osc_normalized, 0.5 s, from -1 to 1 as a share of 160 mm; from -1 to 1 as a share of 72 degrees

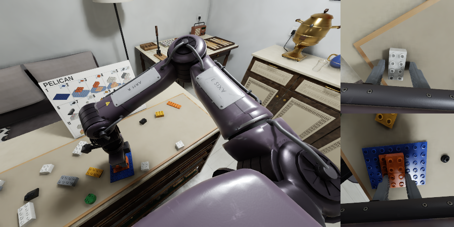R 418 -1 44, 0 0 -100, 96 -27 0, 31. L 602 465 32, 0 0 -100, -54 -84 0, 50. Base. Camera 122 -42 581, 56 -38 -73, -56 -83 0

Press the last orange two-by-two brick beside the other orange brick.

[0.006, 0.004, 0.037, 0.000, 0.000, 0.000, 1.00, 0.002, 0.000, -0.002, 0.000, 0.000, 0.000, 0.10, 0.000, 0.000, 0.000]
